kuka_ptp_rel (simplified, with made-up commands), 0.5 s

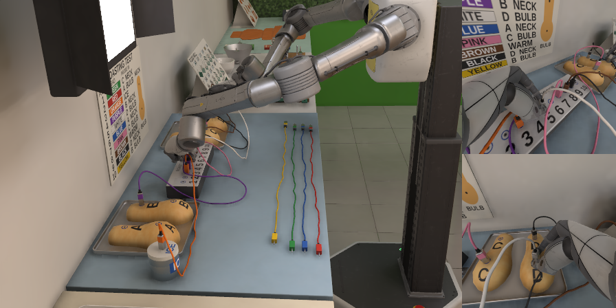R joints 58 55 -92 100 4 -39 143, 700 -149 76, 21 55 -81, 94 -35 1, 4, tips 16 36 134, 17 64 135, 7 49 68, -11 47 60. L joints 61 57 -77 68 138 -36 -19, 722 280 72, -21 -55 -81, -93 37 -1, 3, tips 16 -37 134, 17 -64 135, 7 -47 70, -11 -44 66. Torso joints 808. Base. Camera 372 1857 801, 12 -90 -41, -99 -11 -5

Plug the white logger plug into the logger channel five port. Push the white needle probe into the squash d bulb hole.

R: PTP_REL {A1 1.73, A2 2.27, A3 -0.70, A4 2.85, A5 1.35, A6 -0.55, A7 -0.09}
R: GRIP(14.7)
R: SET_thumb({thumb_x -1.5, thumb_y -8.7, thumb_z 0.2})
R: SET_index({index_x -1.0, index_y 10.2, index_z 0.1})
R: SET_middle({middle_x 0.0, middle_y -1.0, middle_z 3.9})
R: SET_ring({ring_x 0.0, ring_y -3.1, ring_z 7.0})
L: PTP_REL {A1 1.31, A2 1.89, A3 -0.02, A4 1.45, A5 -0.10, A6 -0.95, A7 1.36}
L: GRIP(12.4)
L: SET_thumb({thumb_x -0.5, thumb_y 1.0, thumb_z 1.2})
L: SET_index({index_x -0.7, index_y -1.2, index_z 0.8})
L: SET_middle({middle_x -0.3, middle_y -0.4, middle_z 9.0})
L: SET_ring({ring_x 0.0, ring_y 2.6, ring_z 3.7})
